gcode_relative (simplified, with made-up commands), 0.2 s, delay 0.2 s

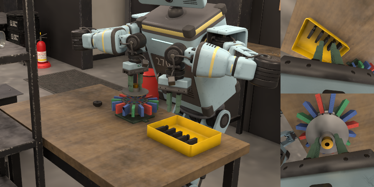R 293 -31 136, 1 0 -100, 100 1 1, 39. L 383 301 158, 0 0 -100, 40 -91 0, 21. Base. Camera 1363 1268 682, -61 -72 -32, -77 64 2

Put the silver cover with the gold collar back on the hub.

T1 G91 G1 X0.1 Y0.0 Z-3.4 A0.0 B0.0 C0.0 S1.3
